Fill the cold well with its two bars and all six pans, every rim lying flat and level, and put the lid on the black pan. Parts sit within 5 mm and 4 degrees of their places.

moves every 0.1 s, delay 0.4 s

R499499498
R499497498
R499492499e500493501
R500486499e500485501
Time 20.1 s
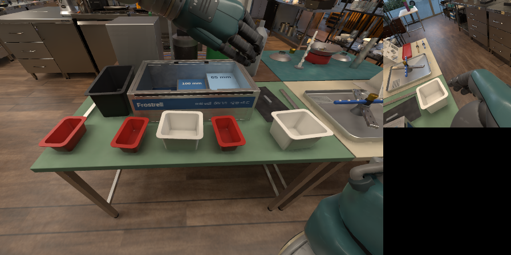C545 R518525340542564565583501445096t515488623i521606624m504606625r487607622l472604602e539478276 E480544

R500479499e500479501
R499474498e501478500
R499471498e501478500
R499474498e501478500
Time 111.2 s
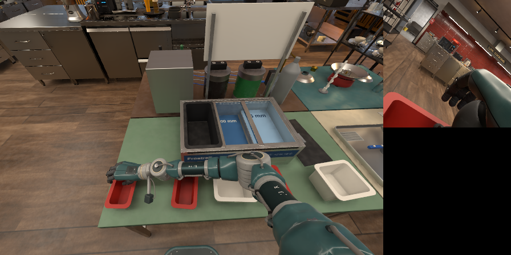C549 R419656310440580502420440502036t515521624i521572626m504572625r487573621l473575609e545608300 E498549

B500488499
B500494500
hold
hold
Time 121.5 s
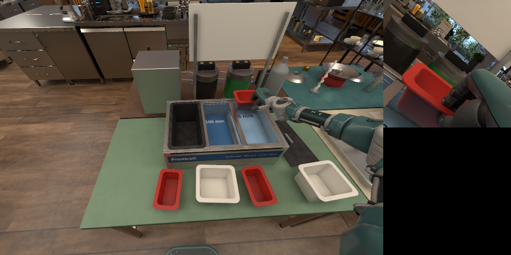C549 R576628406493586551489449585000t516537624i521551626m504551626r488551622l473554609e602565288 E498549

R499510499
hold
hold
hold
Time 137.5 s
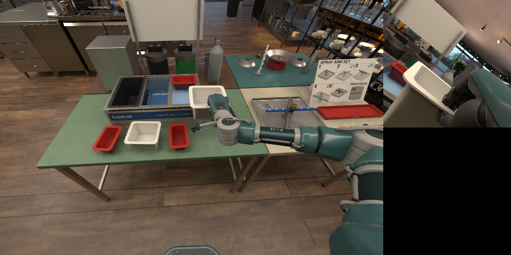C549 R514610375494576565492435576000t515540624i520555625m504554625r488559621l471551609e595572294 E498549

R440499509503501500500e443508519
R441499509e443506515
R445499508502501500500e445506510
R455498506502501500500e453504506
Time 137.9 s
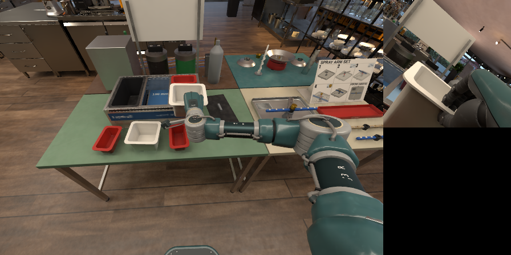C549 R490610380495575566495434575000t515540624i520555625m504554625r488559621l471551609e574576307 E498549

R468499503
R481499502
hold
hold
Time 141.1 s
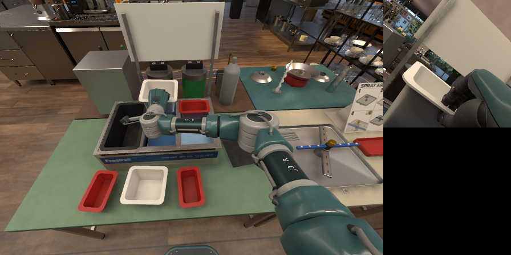C549 R458610385496573569496431572000t515539624i521555626m504554625r488559621l471552609e543580313 E498549

hold
hold
R498505498498499499500
R498511496496498498500
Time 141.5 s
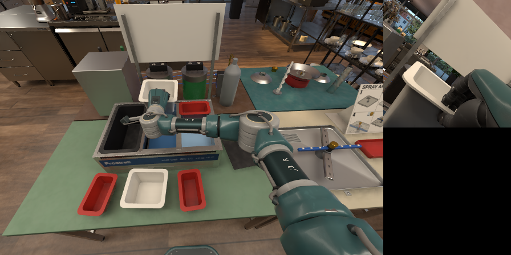C549 R459610385496572569496431572000t515539624i521555626m504554625r488559621l471552609e543580314 E498549

R498519495495498497500
R498523495495498497500
R498525496e496507498
R499524498498499499500
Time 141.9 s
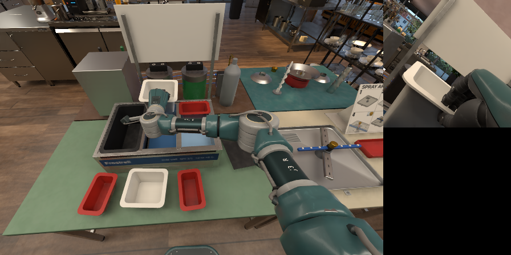C549 R458610385496573568496432573000t515540624i521555626m504554625r488559621l471552609e542580314 E498549

R500524499l502499500
R500523498
R500524498501500500500
R499523498l499500500
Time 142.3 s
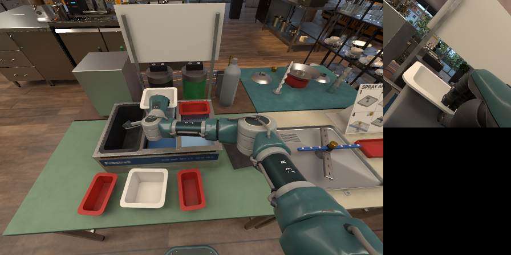C549 R458620384497578563491437577000t515539624i521555626m504554625r488559621l471552609e542583313 E498549

R499524498
R499523498e492509496
R500521498
R500516499
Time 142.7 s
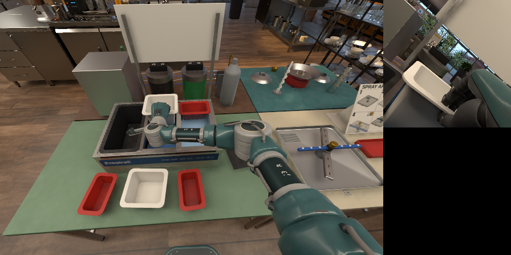C549 R458629384497578562491438578000t515539624i521555626m504554625r488559621l473551609e540587311 E498549

R499509499
hold
hold
hold
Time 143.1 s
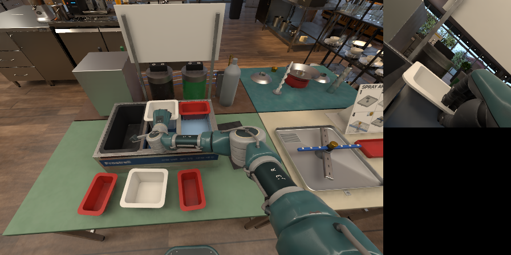C549 R458639384497578562491438578000t515539624i521555626m504554625r488559621l471552609e538592310 E498549

R500499499
hold
R501499498
R501499498
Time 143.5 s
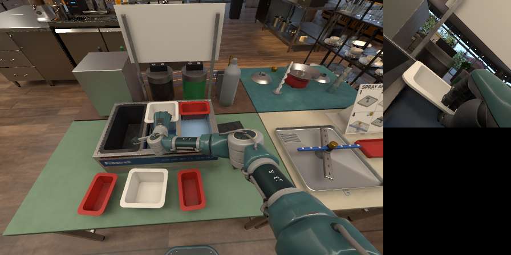C549 R458642384497578562491438578000t515539624i521555626m504554625r488559621l471552609e537593309 E498549

hold
hold
hold
R499501499
R499504499
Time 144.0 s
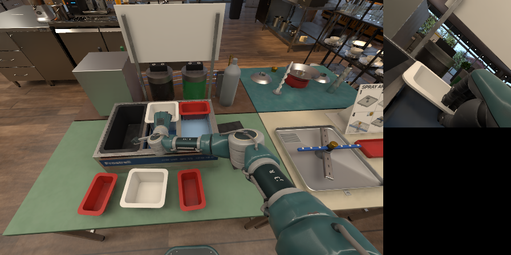C549 R458642383497578562491438578000t515539624i521555626m504554625r488559621l471552609e538593309 E498549

R498505499500500499500
R499505499
R499502500
R499499499t501515495l501499500
R500500499
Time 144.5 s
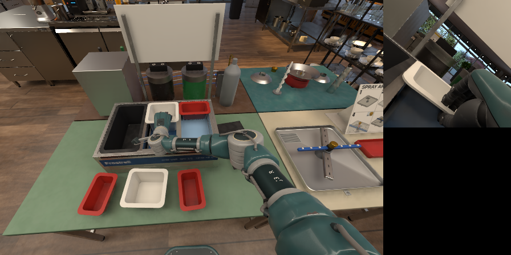C549 R458643384498578562491438578000t515539624i521555626m504554625r488559621l471552609e537594309 E498549

hold
hold
hold
hold
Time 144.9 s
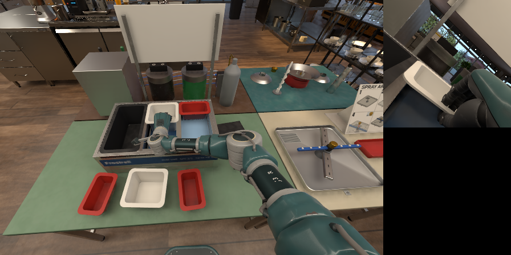C549 R458644384498579562491438578000t515539624i521555626m504554625r488559621l472551609e536594309 E498549

R500501499t501514495i500490496m500495498
R500502499t500506498i500496498m500498499
Rt500499500i499500500m500501500l500501500
Ri499501500r500501500
Rt500498500i500501500m500501500r500502500l500502500
Rt500497500i500502500m500502500r500503500l500502500
Rt500496500i500503500m500504500r500505500l501503500
Rt500489500i500509500m500509500r500510501l500513500
Rt500492500i500507499r500508501l500514500
Rr500504501l499513500
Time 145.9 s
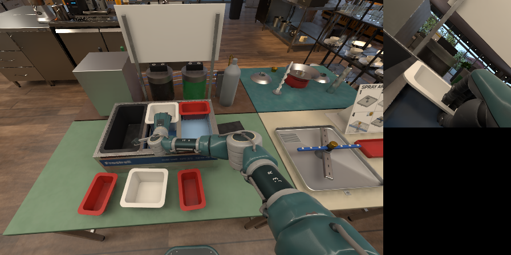C549 R458644384498578562491438578004t515538624i521557626m504556626r488560621l472552609e537594309 E498549

Rr500499500l500505500
Rr500497500
Rr500497500l501499500
hold
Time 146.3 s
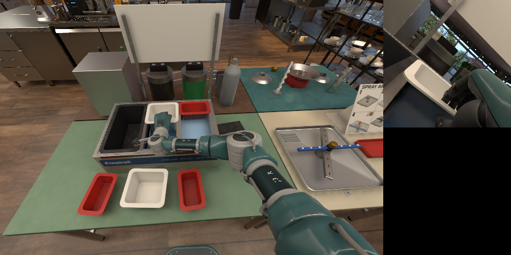C549 R458644384498578562491438578020t515529624i521564626m504564626r488569621l472564609e537594308 E498549

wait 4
R499499499
hold
hold
hold
R499492493t500496500i500505500m500504499r500504500l500505500
R500486487t500493500i500507500m500507499r500507500l500507500
R507481478500497500500r500506500
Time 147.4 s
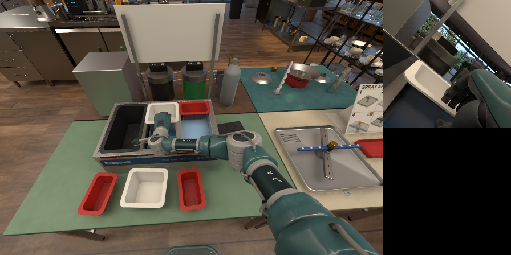C549 R458644384498578562491438578023t515528624i521565625m504566626r488566622l473568609e537594308 E498549

R514482472499492500500
R523484467498486499500e552484502
R529488463497482498500e559479499
R531490463496480498500
R529490463496480498500
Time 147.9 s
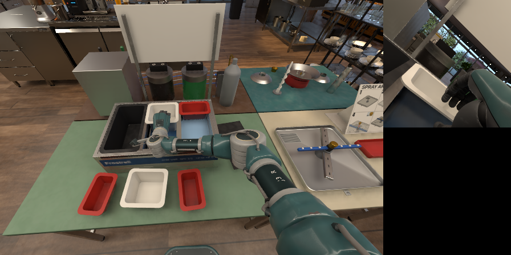C549 R459640379497578562490438578034t515522624i521571625m504571625r488572622l473574609e541593309 E498549

R527490465495480498500
R526490465494480497500e551471485
R527490466494480497500e548469482
R527490466494480498500e546471478
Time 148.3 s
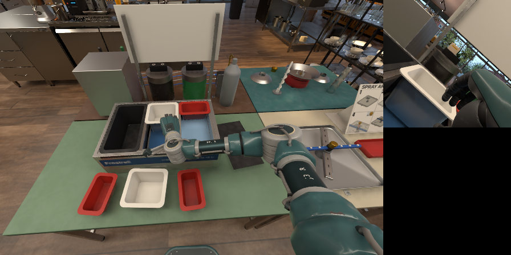C549 R469634365485580558472441575036t515521624i521572625m504572625r488573622l473575609e563586308 E498549

R528490464494480499500e546472473
R529490463494479499500
R530489462494479499500
R531490461495479500500
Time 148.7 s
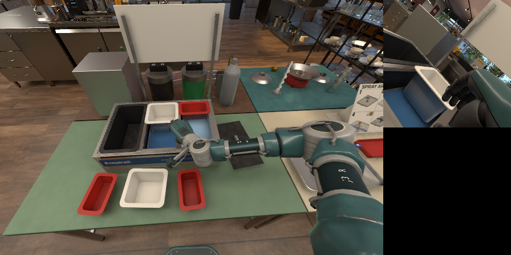C549 R479630351474584547450447568036t515521624i521572625m504573625r488573622l473575609e583576302 E498549

R531492459496480501500
R531497459497480503500
R530507461498479504500
R528518465499479505500
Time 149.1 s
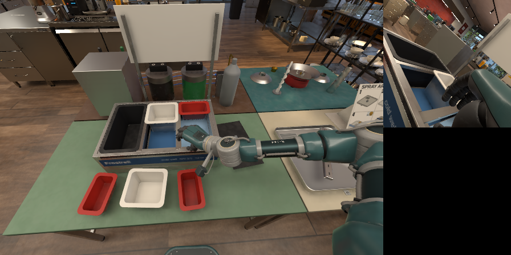C549 R491626337464588532432452555036t515521624i521572625m504573625r488573622l473575609e600566291 E498549

R524531471501479505500
R519541477502480505500
R512551485502481505500
R505556492502481504500
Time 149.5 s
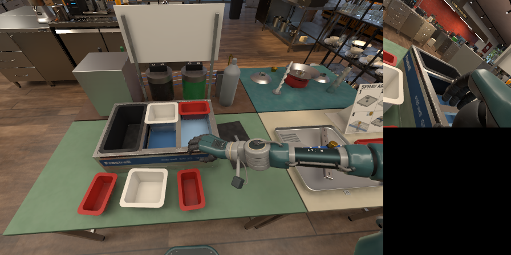C549 R503625321454587518421451536036t515521624i521572625m504573625r488573622l473575609e612562274 E498549

R501556497501482503500
R500551499501483501500
R500539499500487500500
R500526499500491499500e484512517
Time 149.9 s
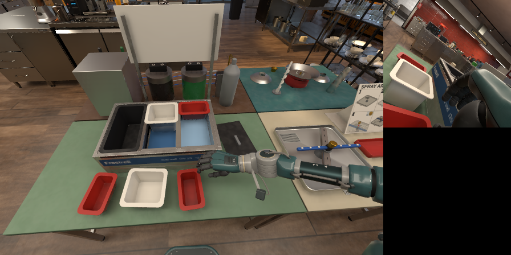C549 R510640312444583507418444512036t515521624i521572625m504573625r488573622l473575609e614573267 E498549

R499512499
hold
R499500500500500500500
hold
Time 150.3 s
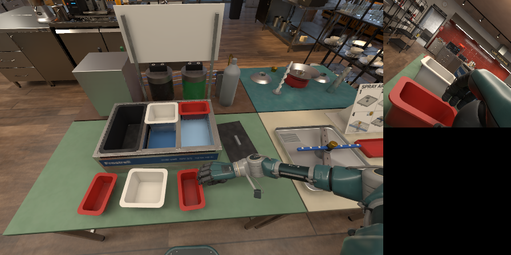C549 R510660311441581495420441492036t515521624i521572625m504573625r488573622l473575609e605586275 E498549

hold
R499499499
R497502499
R494506499
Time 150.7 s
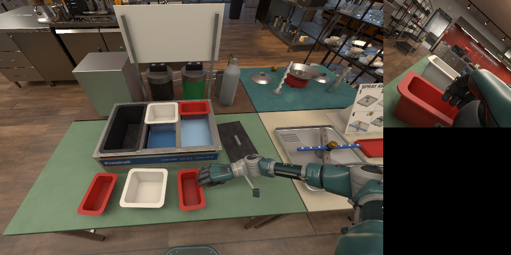C549 R511663311442581493420441489036t515521624i521572625m504573625r488573622l473575609e603587278 E498549

R491511499
R490512499
R491513498t500501500r500497500l500497500
R491511498t500505499i500499500
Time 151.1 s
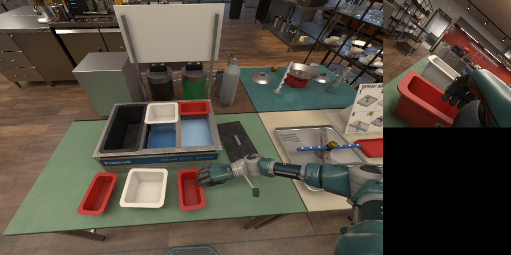C549 R510664311442581493420441489036t515521624i521572625m504573625r488573622l473575609e603587278 E498549

R493509498t500502500m500499500l500499500
Rt500501500i501500500m501500500l500499500
Rt500505500i500498500m501499500
Rt501510498i500495499m500497499
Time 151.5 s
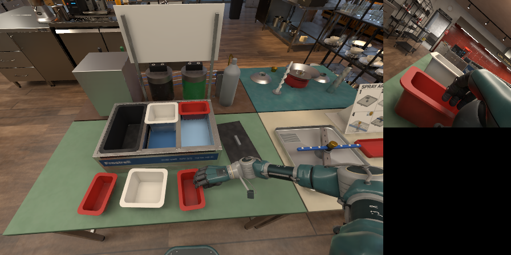C549 R507669311442581493420441489036t515522624i521572625m504573625r488572622l473573609e600591280 E498549

Rt500503500i500496500m500496500r500495500l500496500
Rt499501501i500497501m500496501l500495500
Rt499499501i500498501m500497501r500495500l500495500
Rt499502500i500496500m500496500r500495500l500495500
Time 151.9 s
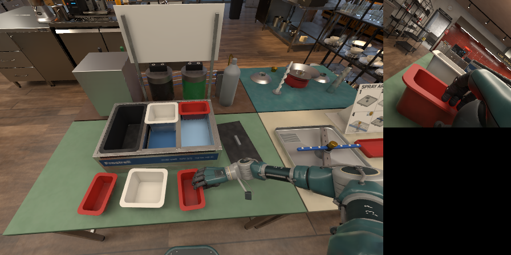C549 R505671311442581493420441489030t515526624i521571625m504572625r488570622l473572609e599593280 E498549

Rt500504500i500494500m500495500r500495500l500495500
Ri500495500m500495500r500495500l500495500
Rt500503500i500495500m500495500r500495500l500495500
Rt500503500i500494500m500495500r500495500l500495500
